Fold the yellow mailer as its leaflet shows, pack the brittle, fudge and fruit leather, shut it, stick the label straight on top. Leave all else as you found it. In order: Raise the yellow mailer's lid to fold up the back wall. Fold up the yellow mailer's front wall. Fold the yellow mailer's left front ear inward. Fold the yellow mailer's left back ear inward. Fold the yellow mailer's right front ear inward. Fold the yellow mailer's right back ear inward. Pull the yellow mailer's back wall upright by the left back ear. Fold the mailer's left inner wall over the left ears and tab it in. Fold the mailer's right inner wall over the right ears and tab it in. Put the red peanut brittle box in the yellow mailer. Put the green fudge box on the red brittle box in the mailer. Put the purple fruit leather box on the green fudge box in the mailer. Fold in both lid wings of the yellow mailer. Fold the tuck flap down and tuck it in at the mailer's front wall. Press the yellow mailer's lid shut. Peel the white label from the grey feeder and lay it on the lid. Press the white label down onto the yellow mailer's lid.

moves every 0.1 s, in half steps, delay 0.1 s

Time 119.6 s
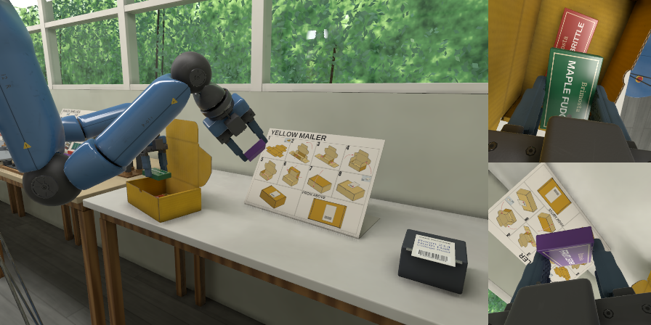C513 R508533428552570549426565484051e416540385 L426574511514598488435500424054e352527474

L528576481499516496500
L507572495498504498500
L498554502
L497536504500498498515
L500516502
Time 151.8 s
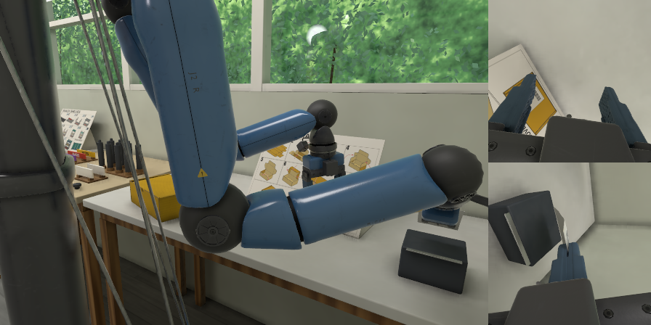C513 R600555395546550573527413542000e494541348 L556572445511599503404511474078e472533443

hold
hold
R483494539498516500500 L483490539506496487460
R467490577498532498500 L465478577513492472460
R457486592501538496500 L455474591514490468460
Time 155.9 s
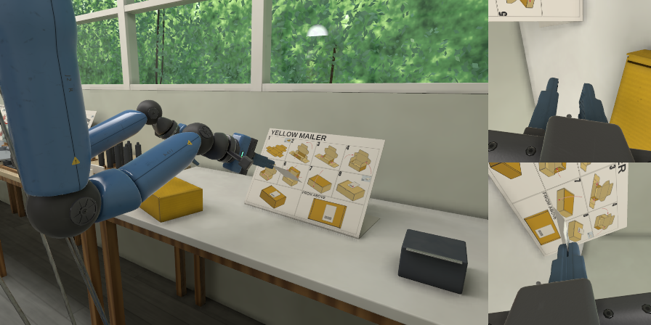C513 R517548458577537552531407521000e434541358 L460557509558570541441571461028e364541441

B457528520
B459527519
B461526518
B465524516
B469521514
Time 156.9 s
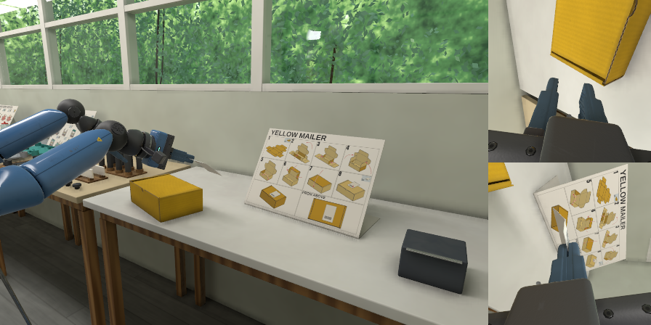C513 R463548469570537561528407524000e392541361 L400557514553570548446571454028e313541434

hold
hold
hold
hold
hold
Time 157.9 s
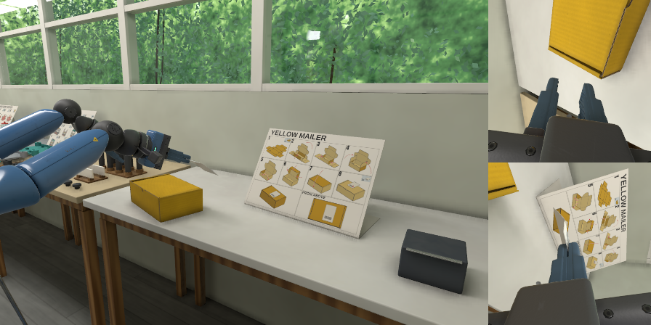C513 R461548470570537561528407525000e391541361 L398557514552570548447571454028e312541434

R447518557 L545522541471502527500
R438522572 L556524551463502534500
R438524574 L555522553461502535500
R436524570 L554520549463502536500
R437522564 L551516544465502534500
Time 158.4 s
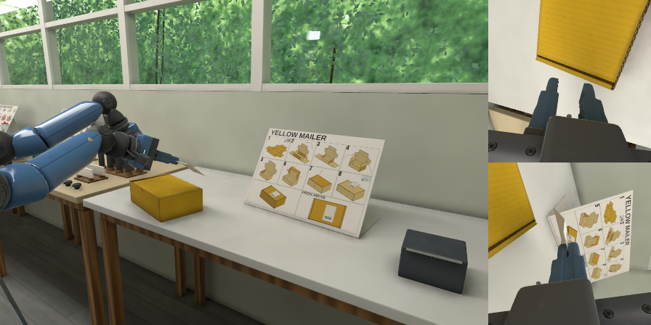C513 R446554486570537561528407525000e392540373 L411563526530593522430537438028e342534463

R445518555 L542512536470502529500
R452514548 L535510531473500524500
R457514543 L533510529476500522500
R473508527 L521504518485500514500
hold
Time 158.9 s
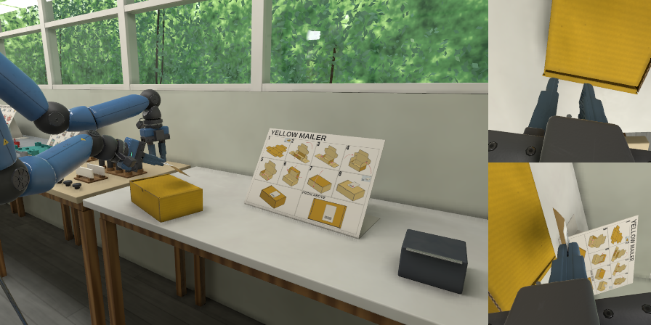C513 R432559500570537561528407525000e391538385 L422567536505600496425501434028e362516483

R498500500
L498498498
R498502498
R497524495
R491552492 L503502496
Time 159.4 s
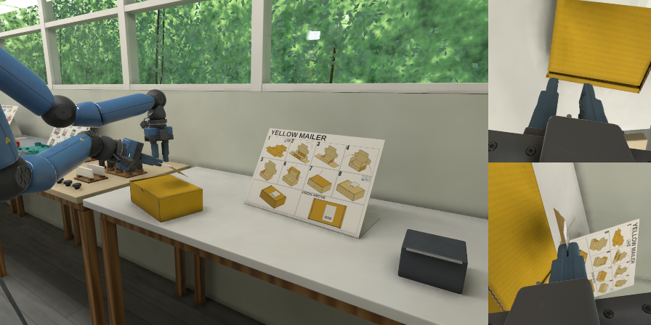C513 R431560501570537562528407524000e390538384 L422567536505600495425501434028e362516483

R486560489 L518504469
R483558485 L536506436
R486550485 L546506417500502500500
R492542490500500500514 L548506415
R495522495 L546512419
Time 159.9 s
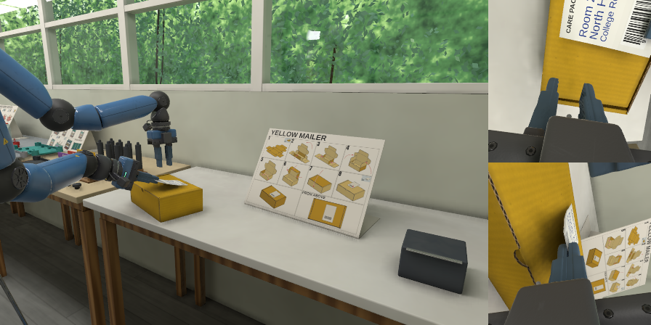C513 R428574498570537561528407525000e390539383 L429568524505600495425501434028e364518477

R498500500 L542520426
L528538448
R498496498 L511554472
R481488482 L500550488
R463480467500500502540 L498534498
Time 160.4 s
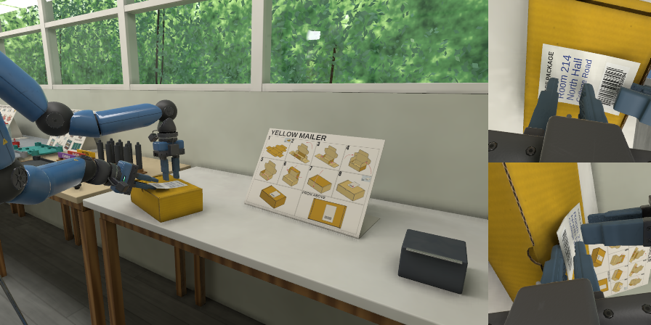C513 R427576497570537561528407525014e390539383 L438577507505600495424500434028e367520469

R464486444499494518540 L500516500
R473502428496488534532 L496514497
R478510423494484542500 L484500487
R477510425496484544500 L470486474
R474506422496484542500 L468486474
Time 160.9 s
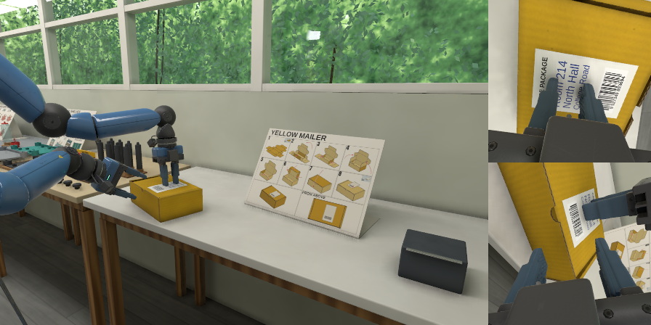C513 R419575481555553565545416530060e390541363 L437580506505600496424501434028e365522468

R470502419496482542500 L468502476
R471502417498482542500 L479514484
R473502424499484540500 L493518495
R484500454499490526500 L500514500
R496502487
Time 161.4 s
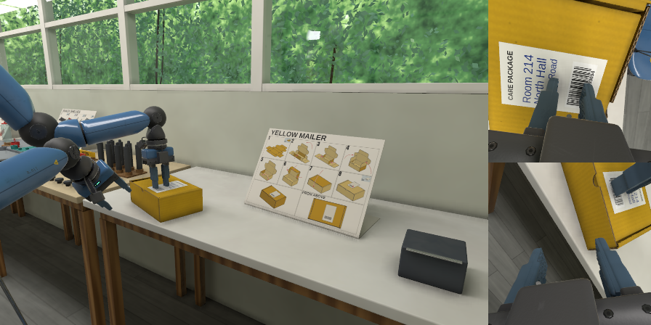C513 R411575458518570569569441542060e387539339 L431580501505600495425501434028e359527464

R502504500
hold
R502500502
hold
hold
hold
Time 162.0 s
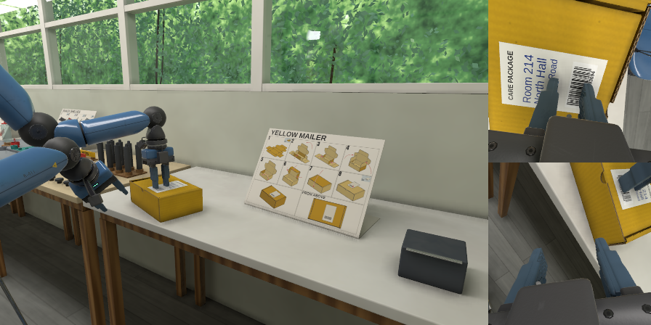C513 R410575456515571569570443543060e386538338 L431580501505600496425501434028e359527463

R502502502
R503502505
hold
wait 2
L492474509500500498532
L484436519503500496500
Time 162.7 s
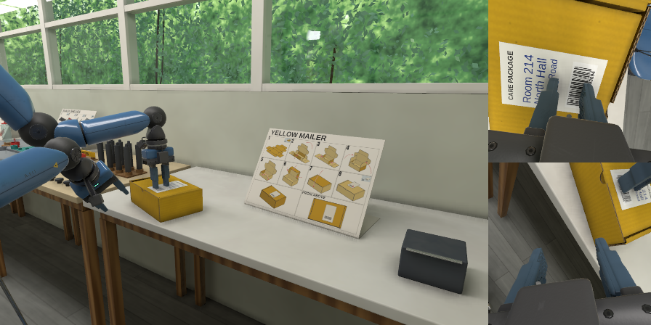C513 R411576457515571569570443543060e386539338 L431580501505600496425501434028e359527463

L473422538506500491500
L461430548508500487500
L454436552510500488500
L455436555510498488500
L455438555511498486500
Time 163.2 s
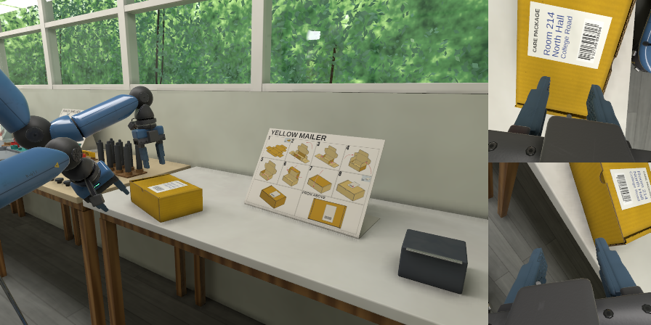C513 R411576457515571569570443543060e386539338 L423562511514599503425513435053e353530465

L455438555511500486500
L457436557510500488500
L455436555510500488500
L455436555513500486500
L458440551512498488500
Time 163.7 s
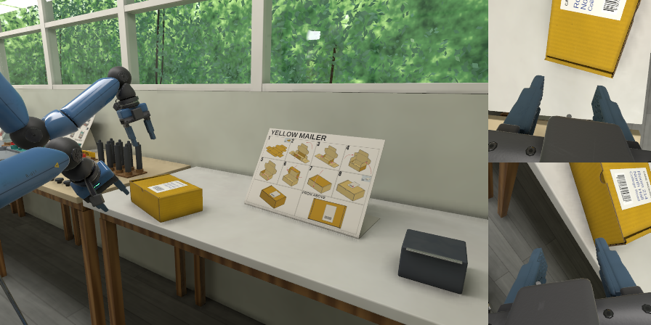C513 R411576457515571569570443543060e386539338 L410544526527595513428529437059e347530470

L476464530505498493500
L494490509
hold
hold
L500500500
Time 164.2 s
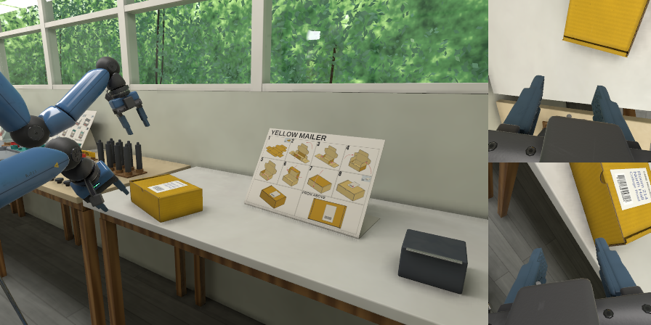C513 R411576457515571569570443543060e386539338 L404536534533593518431537438059e345530474

hold
R498500500
hold
hold
hold
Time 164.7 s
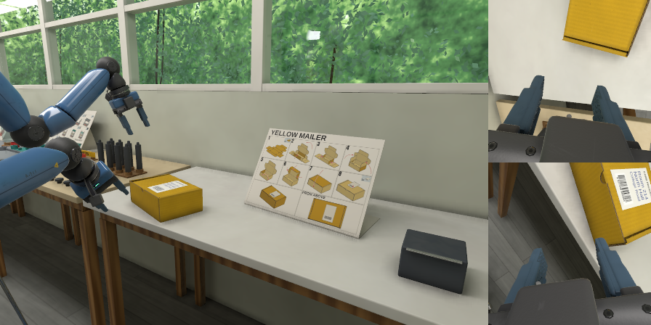C513 R411576457515571569570443543060e386539338 L404536534533593518431537438059e345530474

hold
hold
hold
hold
hold
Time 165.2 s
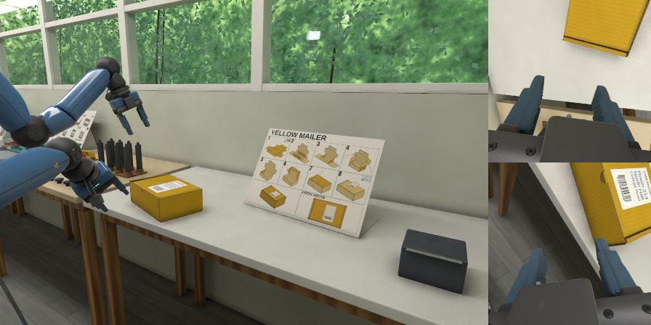C513 R411576457515571569570443543060e386539338 L404536534533593518431537438059e345530474

hold
hold
hold
hold
hold
